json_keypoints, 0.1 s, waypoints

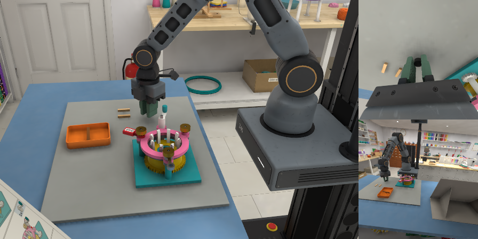R 460 -134 41, -1 0 -100, -66 75 0, 16. Base. Camera 529 799 573, -15 -84 -52, -99 16 3
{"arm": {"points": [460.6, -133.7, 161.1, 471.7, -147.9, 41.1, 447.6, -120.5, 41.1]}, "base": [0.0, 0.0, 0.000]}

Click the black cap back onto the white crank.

{"arm": {"points": [456.6, -105.1, 228.0, 463.4, -112.6, 108.0, 448.8, -98.9, 108.0]}, "base": [0.0, 0.0, -0.001]}
